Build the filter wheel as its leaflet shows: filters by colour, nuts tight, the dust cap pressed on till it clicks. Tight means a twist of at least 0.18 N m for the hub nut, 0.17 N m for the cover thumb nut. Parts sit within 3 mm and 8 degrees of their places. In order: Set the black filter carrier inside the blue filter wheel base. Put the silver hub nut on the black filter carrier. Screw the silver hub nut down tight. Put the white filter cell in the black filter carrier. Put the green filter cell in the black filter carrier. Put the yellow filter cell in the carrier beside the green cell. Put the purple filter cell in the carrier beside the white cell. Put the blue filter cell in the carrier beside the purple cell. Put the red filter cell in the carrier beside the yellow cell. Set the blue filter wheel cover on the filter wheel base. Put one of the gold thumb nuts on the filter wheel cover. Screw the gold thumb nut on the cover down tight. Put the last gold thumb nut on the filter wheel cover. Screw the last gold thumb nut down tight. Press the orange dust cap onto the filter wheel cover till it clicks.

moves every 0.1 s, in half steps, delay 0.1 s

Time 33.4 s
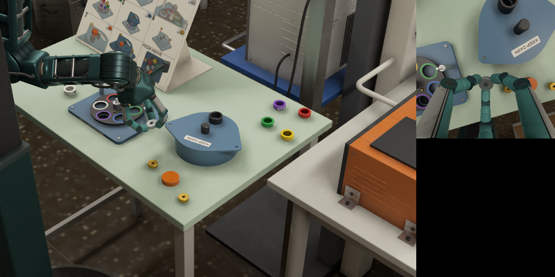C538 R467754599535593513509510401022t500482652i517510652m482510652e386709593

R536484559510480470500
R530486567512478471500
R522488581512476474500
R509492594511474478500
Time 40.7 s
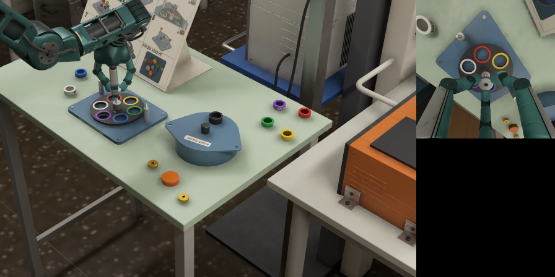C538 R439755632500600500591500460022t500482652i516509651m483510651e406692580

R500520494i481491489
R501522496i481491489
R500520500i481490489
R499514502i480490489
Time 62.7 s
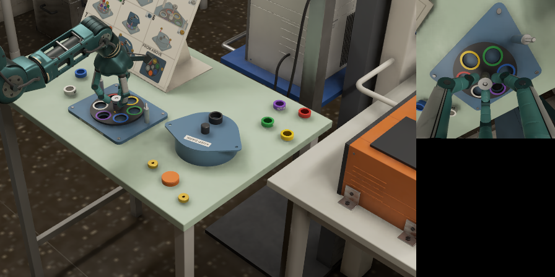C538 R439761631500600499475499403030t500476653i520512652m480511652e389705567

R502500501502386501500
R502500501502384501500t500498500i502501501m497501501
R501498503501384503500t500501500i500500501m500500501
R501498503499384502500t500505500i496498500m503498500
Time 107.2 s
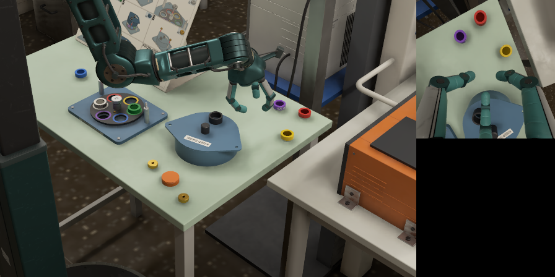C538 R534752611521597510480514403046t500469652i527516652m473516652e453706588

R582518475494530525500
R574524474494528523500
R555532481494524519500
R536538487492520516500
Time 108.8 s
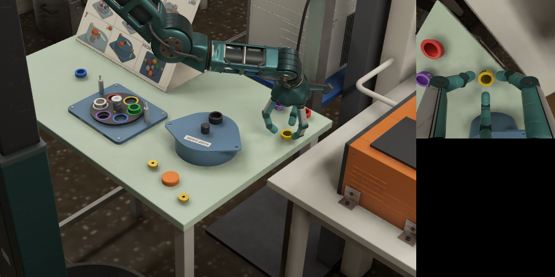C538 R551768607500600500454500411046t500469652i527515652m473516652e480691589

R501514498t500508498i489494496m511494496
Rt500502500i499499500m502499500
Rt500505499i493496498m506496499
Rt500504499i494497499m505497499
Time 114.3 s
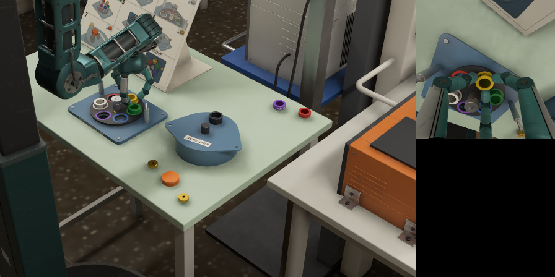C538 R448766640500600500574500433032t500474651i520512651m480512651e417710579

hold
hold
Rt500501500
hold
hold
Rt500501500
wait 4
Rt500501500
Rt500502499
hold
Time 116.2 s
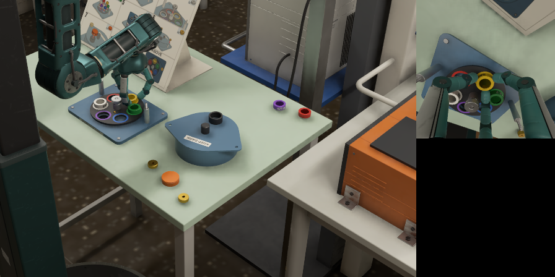C538 R448766640500600500574500433033t500474651i521512651m479512650e417710579

R500480500500502500500
R504460499500504500500t500499500i501501499
R519454500500514500500
R538460500500524500500
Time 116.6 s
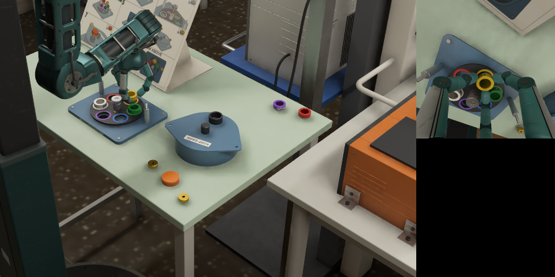C538 R448761640500600500572500431034t500474651i521512650m479512650e417710579

R563478500500532500500t500498501i503502501m497502501
R585496499500536500500t500497501i504502502m496502502
R597506501500540500500t500496501i504502502m495503502
R599506500500540500500t500497501i503502502
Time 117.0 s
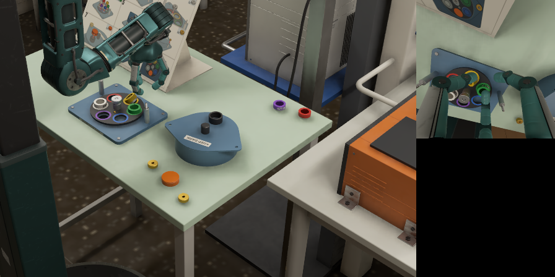C538 R462757640499600500554501416040t500472651i524514651m476514651e422711585

R599502500499540497500
R597498499499540497500
R597496499499540497500
R597496499500538500500
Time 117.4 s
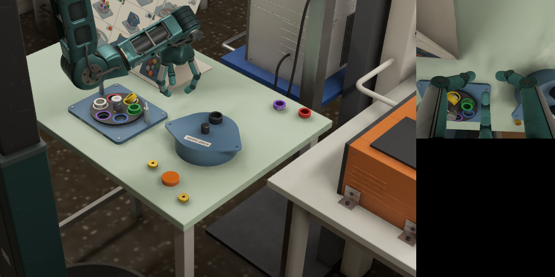C538 R483757640499600500527500404045t500469652i526515653m474515652e433710592

R597496499500538500500
R597498499501540498500
R597502499499540497500
R597504499499540497500
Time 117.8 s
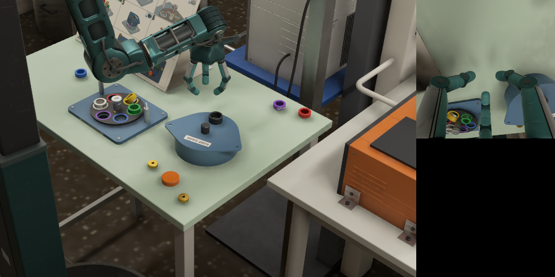C538 R504757639499600500499500400045t500469652i527515653m474515652e445708596

R597502499501540498500
R597502499501540498500
R599498500501540498500
R597494499499540497500
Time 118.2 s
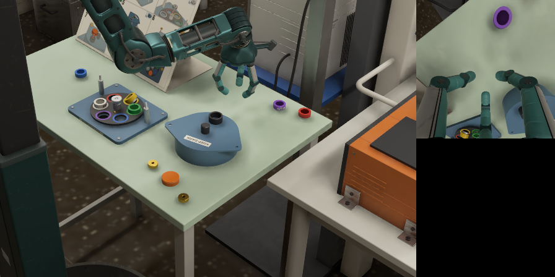C538 R524758639499600500470500405045t500469652i527515653m474515652e459703600

R597494499499540497500
R590498501501538498500
R571510501501532498500
R549522500501526498500
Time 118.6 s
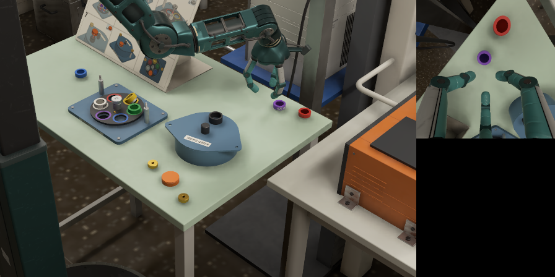C538 R544757639499600500445500417045t500469652i527515653m474515652e473694604

R525524500499518497500
R508518501499510497500
R499510502
hold
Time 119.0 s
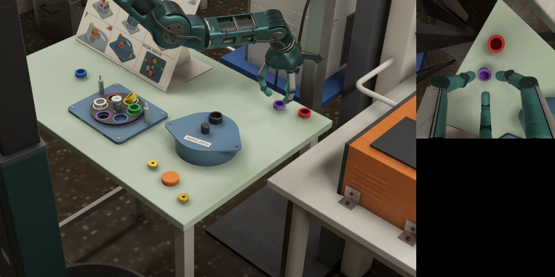C538 R549762639500600500435500424045t500469652i527515653m474515652e476692605

R500502500
hold
R500500500
R500500500
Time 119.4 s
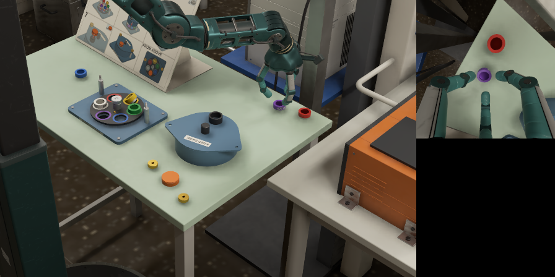C538 R549762639500600500435500424045t500469652i527515653m474515652e476692605

R499512504
R500522506
R499530504
R500530500t500502501i498499500m501499501
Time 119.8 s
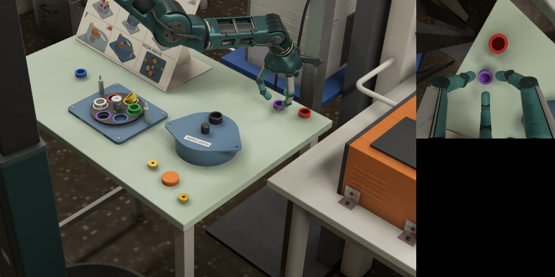C538 R549766640500600500436500424045t500469652i527515653m474515652e477691606

R500524500502500501500t500502500i497498499m502499500
R500512500t500507498i490494497m508495498
R500504500t500502499i498499499m502499499
Rt500500501i502501501m500500501
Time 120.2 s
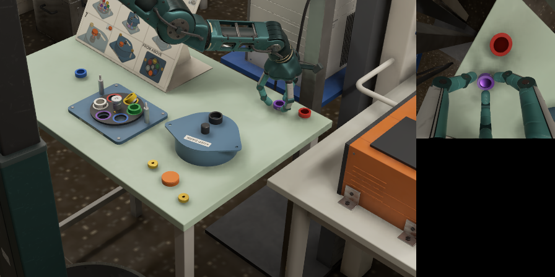C538 R549769640500600501435500424033t500474651i520512651m478513651e478689606

Rt500498501
Rt500501501i499500501m501500501
Rt500505500i496498500m504498500
Rt500505500m505497500
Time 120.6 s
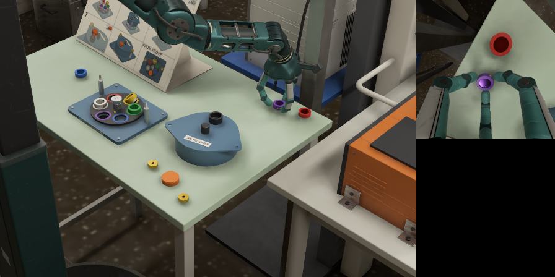C538 R549769640500600501436500424035t500474653i522513652m477513653e478689606

Rt500503499i497498499m504498499
Rt500508496i490494495m511494495
Rt500513494i483490492m517490491
Rt500512495i485491493m515491492
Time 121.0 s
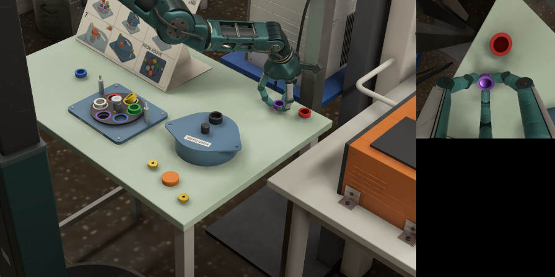C538 R549769640500600500436500424029t500477652i520511652m480512652e478689606

Rm515491492
Rt500507497i490494496m511494495
R500500500
hold
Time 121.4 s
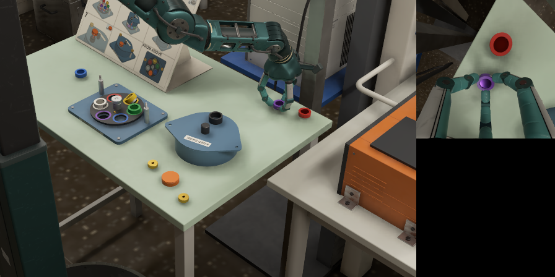C538 R549769640500600500436500424029t500477652i520511652m480511652e478689606

R500496500
R500482500
R497466501501498498500
R490456503504492495500
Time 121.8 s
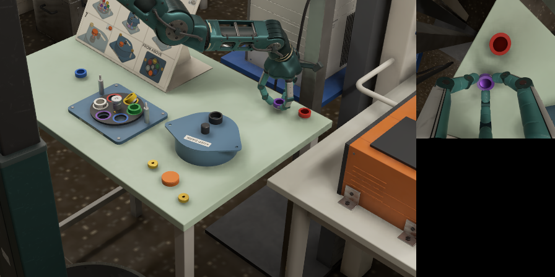C538 R549766640500600501436501423029t500477652i520511652m480511652e477691605

R476458502506486489500
R461472504510480484500t500508497i489493495
R449488506510476482500t500510497i487492494m513492494
R443494506509472480500t500511496i486491493m515491493
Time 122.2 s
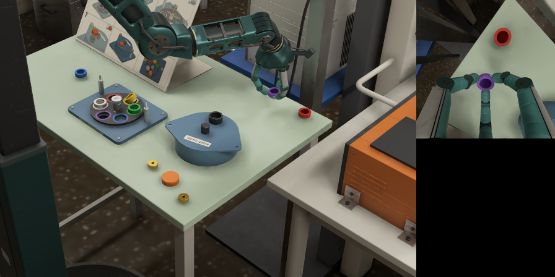C538 R542759641510599507447512416029t500477652i520511652m480511652e464700601

R442490508510472478500i485491492m515491492
R440488509510472476500i486491493m515491493
R442486508508474477500i487492493m514492493
R441488507508474477500
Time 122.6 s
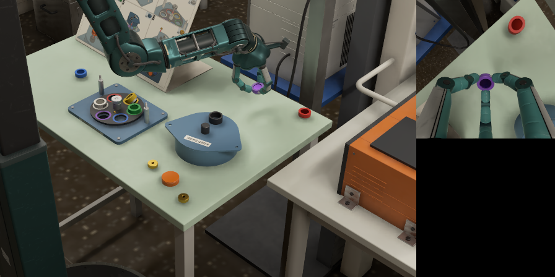C538 R530757643525595517468524408029t500477652i519511652m480511652e448707595

R442490508506474475500t500510496i488492494m513492494
R441494507505474474500t500509496
R442494508505476474500
R447492507504478476500t500508497i490494495m511494495
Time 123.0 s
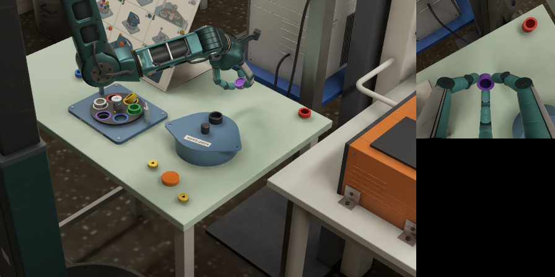C538 R518755645538589526491532406029t500477652i519511652m480512652e432710590

R451492507503480478500t500506497i492495496m509495496
R465494505501484484500
R478496503501490490500
R490498503t500507497i490494495m510494495
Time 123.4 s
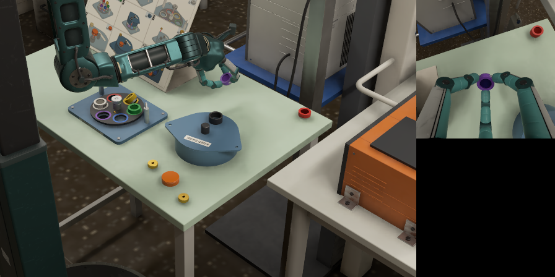C538 R510753646546583532506533406030t500477652i520511652m480512652e423711587

R497500501501498498500t500508497i489493495m511493495
Rt500509497i489493495m512493494
Ri489493495
Ri489493495 B499500500
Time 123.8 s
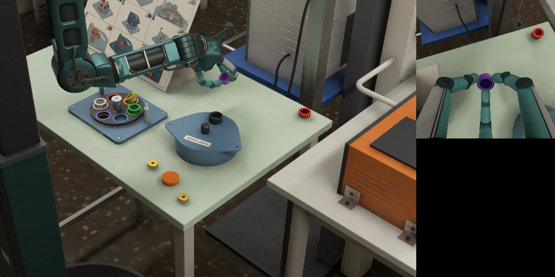C538 R510753646546582533507533406029t500477652i520511651m480512652e423711587

B490500500
B475500500
B460500501
Rt500508497i490493495m511493495 B451500501
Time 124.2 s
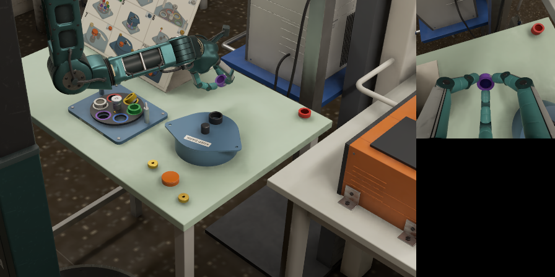C538 R504754642546583532507533406029t500477652i520511651m480512652e416711581

B450500500
B458500500
B473500500
hold
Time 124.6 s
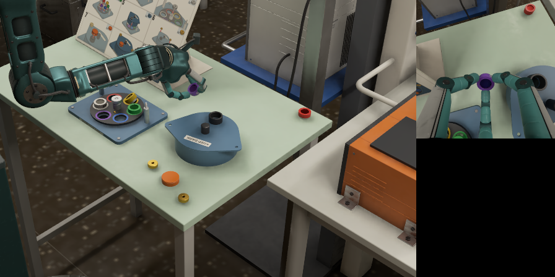C538 R487752629547582533507534406029t500477652i520511651m480512652e402711571

hold
hold
hold
hold
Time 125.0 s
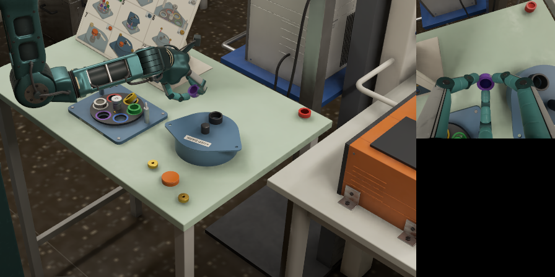C538 R490754631546583532507533406029t500477652i520511651m480512652e402711571

hold
hold
hold
hold
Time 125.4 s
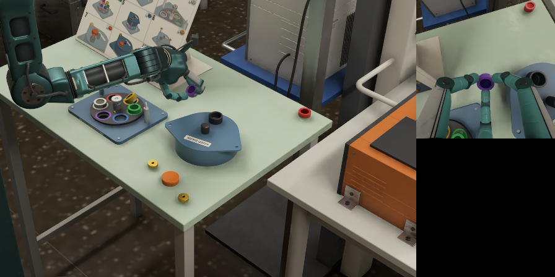C538 R489753630546582533507533406029t500477652i520511651m480512652e402711571

hold
R484494497498494499500
R468488495496486501500
R449482495494476500500
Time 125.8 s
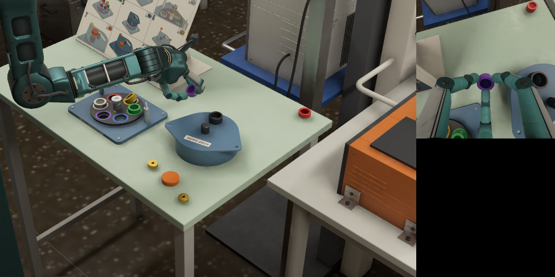C538 R486752630545583533511532406029t500477652i520511651m480512652e400711570

R436478495492470497500
R425476496492466493500i490493495m511493495
R422476494492464493500t500510496i488492494m513492494
R420482494491462497500t500511496i486491494m514491493
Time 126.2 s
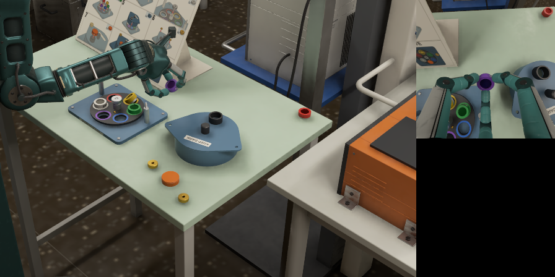C538 R471747629539583539534526410029t500477652i520511651m480512652e393710567

R420490494487464500500t500511495i486491493m515490492
R424500493482468504500i486491493m515490492
R429506493476472509500i486491493m515490493
R431506491472476514500
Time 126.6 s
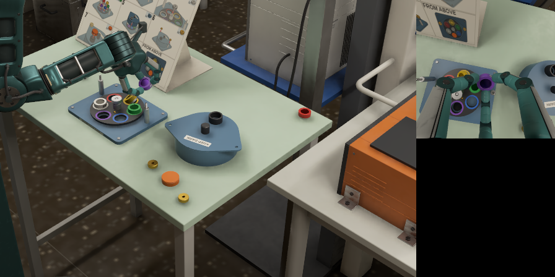C538 R454747627529589536554516417029t500477652i520511652m480511652e389709564

R434504490471480518500t500509497i488492494m513492494
R434502488470482519500t500510496i487491493m514491493
R436502489470484519500t500511496i486491493m515490492
R440508490470484519500t500509497i489492495m512492494
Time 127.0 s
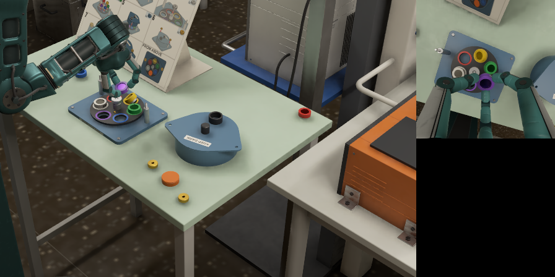C538 R440748625513597518564506423029t500477652i519511652m480511652e392710563

R446516490473486518500t500510496i487492494m514491493
R462530493475488517500t500509497i489493495m512492494
R478538497481490513500t500507497i491494496m510493495
R490532499491494508500t500506497i492494496m509494495
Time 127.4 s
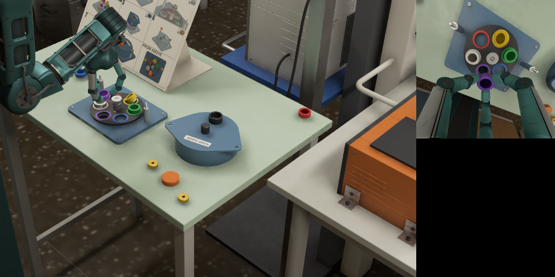C538 R431753623502600501570500429029t500477652i520511652m480512652e396710565

R496522499i492494496m509494496
R498510499499500502500i492494496m509494496
R500502500t500507497i491493495m510493495
Rt500508497i490493495m511492495
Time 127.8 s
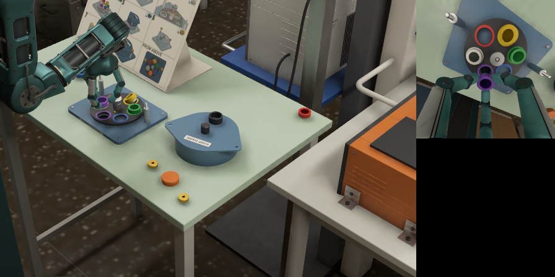C538 R431756622500600500571500429029t500477652i520511652m480512652e397710565

Ri490493495m511492495
Ri489493495m512492494
Ri489493495m512492494
R500502500i490493495m512492494
R500516500i490493495m511492495
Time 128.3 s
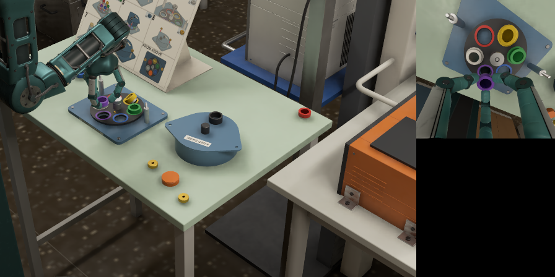C538 R431756623500600500571500429029t500477652i520511652m480512652e397710565

R499532502i490493495m511492495
R499538502i490493495m511492495
R499536502i490492495m511492494
R500528500i490492495m511492494
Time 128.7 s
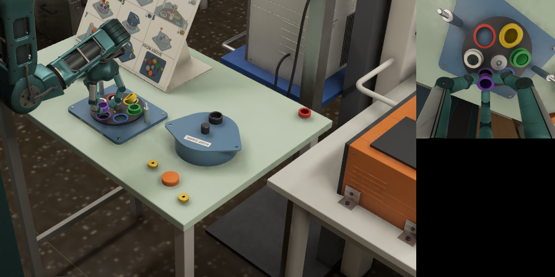C538 R431762623500600500571500429029t500477652i520511652m480512652e396710564

R500518500t500506498i492494496m509494496
R500508500t500502499i497498499m503498499
Rt500499500i501500500m499500500
Rt500499500i501501500m499501500
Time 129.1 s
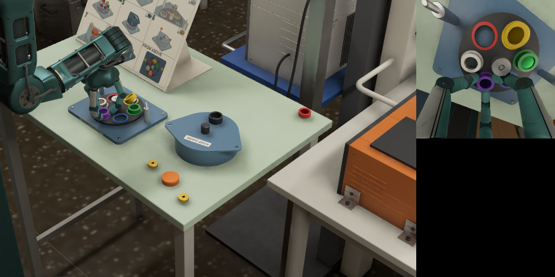C538 R431766623500600500571500429031t500476652i520512652m479512652e396710564

Rt500498500i502501500m498501500
Rt500497500i502501500m498501500
Rt500497500i503502500m497502500
hold
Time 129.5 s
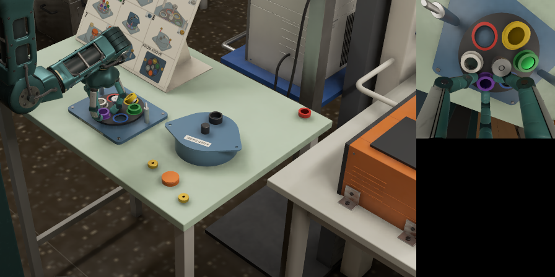C538 R431766623500600500571500429036t500473652i522513652m477513652e396710564

Rt500498500i503502500
Rt500498500m499501500
hold
hold
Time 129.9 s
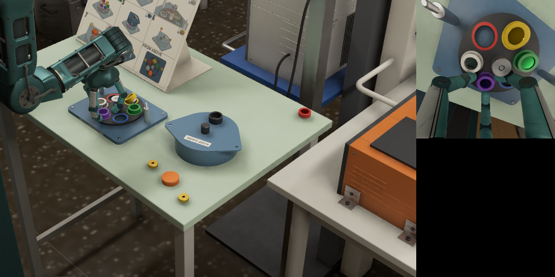C538 R431766623500600500571500429041t500471652i525514652m475515652e396710564

Ri502501501
Rt500499501
hold
R500498500i502501501
R502480501
R504460501500504500500t500503500i499499501m502499500
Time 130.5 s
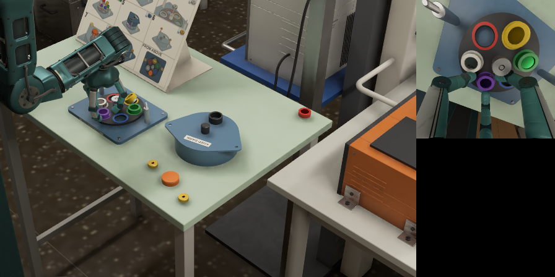C538 R430765623500600500571500429043t500470653i526515652m474515652e396710564

R510446508500512500500t500509500i493496500m507496500
R516446516500520500500t500513500i489494500m510494501
R528460531500530500500t500511499i489494499m510494500
R535478541500536500500t500506500i495497500m505497500
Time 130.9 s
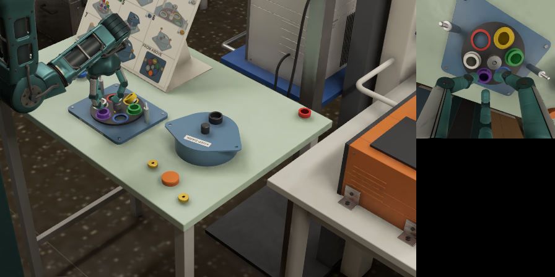C538 R433755625500600500563500422026t500480653i519511653m481511653e399711567

R537492546500540500500t500502499i498499499m502499499
R537500546500540500500t500504498i495497497m506497497
R536502544500540500500t500501500i498499500m502499500
R531504538501538498500t500502500i497498499m503498499
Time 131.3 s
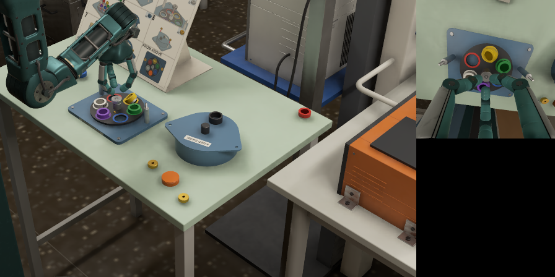C538 R441753635500600500539500408013t500486651i513508651m487507651e404711572

R524514529503532499500t500504498i494497497m506497497
R518522521503522499500t500499501i500500501m499500501
R509524510500514500500
R503520503
